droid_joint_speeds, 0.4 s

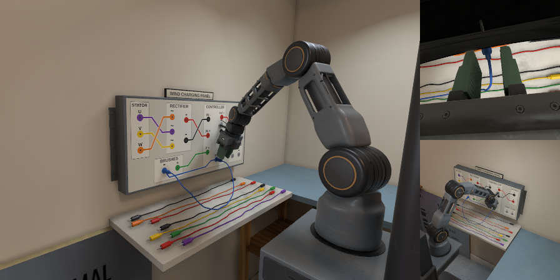R joints 17 24 101 13 31 -26, 576 -138 171, 42 -1 -91, -1 -100 1, 27. Torso joints 504. Base. Camera -62 615 378, 69 -71 -15, -72 -70 3

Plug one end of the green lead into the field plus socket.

[0.12, -0.28, 0.30, -0.47, -0.03, 0.91, 0.78, 0.000, 0.000, 0.000, 0.000]
